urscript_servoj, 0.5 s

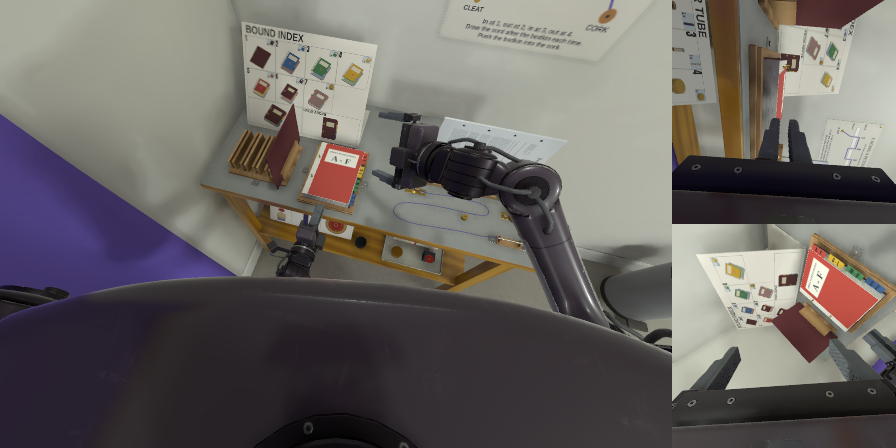R joints 7 34 -15 127 -49 -37 -9, 503 -66 280, 67 56 -50, -60 0 -80, 110. L joints -13 20 -47 87 39 15 -71, 457 79 52, 98 -21 -7, 7 -2 100, 10. Torso joints 777. Base. Camera 114 4 706, 42 3 -91, 8 -100 0
servoj([0.1233, 0.5989, -0.2587, 2.2238, -0.8583, -0.6479, -0.1599]) # right
rq_move(0) # right
servoj([-0.2330, 0.3501, -0.8230, 1.5223, 0.6884, 0.2620, -1.2379]) # left
rq_move(231) # left
set_torso([0.777])
set_base([0.000, 0.000, 0.0000])

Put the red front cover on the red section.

servoj([-0.2804, 0.3904, -0.7281, 1.5612, 0.6091, 0.2969, -0.9521]) # left
rq_move(185) # left
set_base([0.000, 0.000, -0.0002])
